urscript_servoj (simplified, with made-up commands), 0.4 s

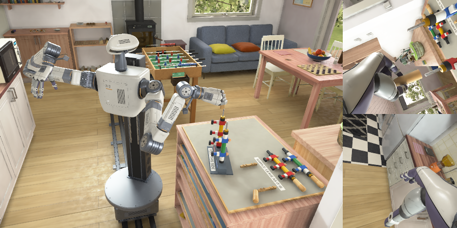R joints 116 73 -63 133 -81 104 -119, 360 -270 355, 0 0 -100, 100 0 0, 96, tips 15 -12 123, 21 106 124, 4 106 125, -13 107 122, -28 104 102. L joints 59 14 44 130 -80 -76 -87, 136 617 365, -86 38 -33, -40 -92 0, 9, tips 15 -30 124, 15 -63 125, 7 -45 62, -10 -43 56, -22 -42 51. Torso joints 643. Base. Camera 1312 746 932, -82 -28 -49, -33 94 2
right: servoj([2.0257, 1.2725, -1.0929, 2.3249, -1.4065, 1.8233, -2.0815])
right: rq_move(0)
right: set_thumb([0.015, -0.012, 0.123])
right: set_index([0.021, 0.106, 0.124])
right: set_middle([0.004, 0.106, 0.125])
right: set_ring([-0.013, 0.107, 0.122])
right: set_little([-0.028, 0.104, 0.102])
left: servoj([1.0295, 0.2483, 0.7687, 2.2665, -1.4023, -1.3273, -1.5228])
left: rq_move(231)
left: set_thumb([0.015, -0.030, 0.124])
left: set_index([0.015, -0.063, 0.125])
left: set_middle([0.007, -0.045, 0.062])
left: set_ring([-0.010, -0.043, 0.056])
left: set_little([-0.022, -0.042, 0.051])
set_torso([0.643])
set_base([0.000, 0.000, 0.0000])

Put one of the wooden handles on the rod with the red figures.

left: servoj([1.0255, 0.2515, 0.7806, 2.2725, -1.3903, -1.3224, -1.5294])
left: rq_move(255)
left: set_thumb([0.018, -0.064, 0.109])
left: set_index([0.022, -0.030, 0.109])
left: set_little([-0.021, -0.041, 0.051])
set_base([0.000, 0.000, 0.0002])
